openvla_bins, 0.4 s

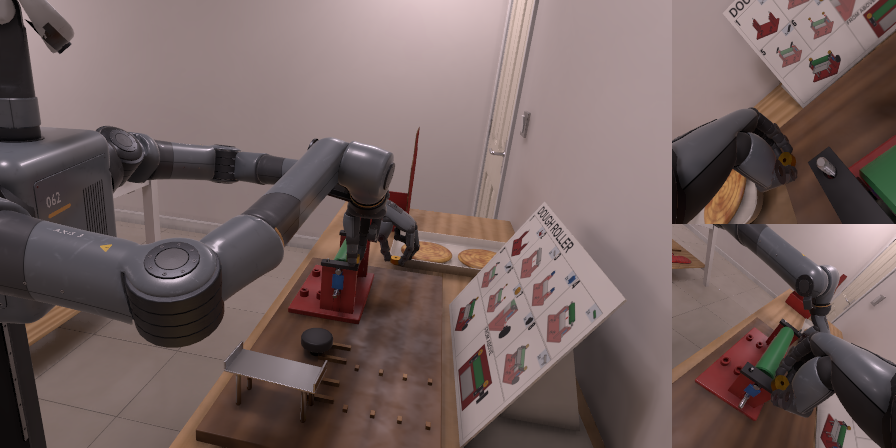R 34 57 894, -10 93 36, 18 -34 92, 17, tips 16 28 123, 25 62 124, 6 60 125, -14 43 56. L 144 78 1121, -5 94 33, -97 -13 23, 18, tips 17 -28 124, 25 -62 125, 6 -63 125, -13 -41 61. Camera 509, 7 -94 -33

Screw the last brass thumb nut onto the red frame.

128 128 128 128 128 128 7 128 128 128 128 128 128 128 128 128 128 128 128 100 69 92 130 122 120 7 128 126 127 128 129 128 128 129 127 128 127 125
